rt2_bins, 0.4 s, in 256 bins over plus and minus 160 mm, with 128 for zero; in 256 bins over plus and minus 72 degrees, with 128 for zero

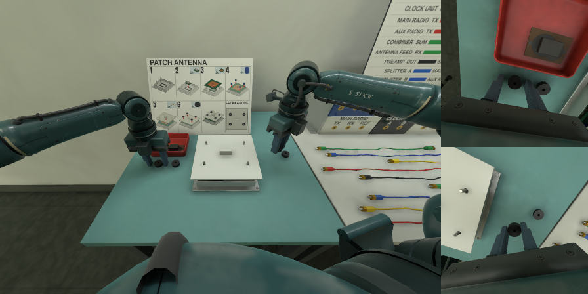R 394 -299 877, 0 0 -100, 36 -93 0, 27. L 495 89 816, 0 0 -100, -27 -96 0, 44. Base. Head -16 42. Camera 110 -23 1192, 71 -21 -67, -28 -96 0

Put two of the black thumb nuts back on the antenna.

0 128 128 128 128 128 128 209 128 128 126 128 128 128 152 128 128 128 128 128
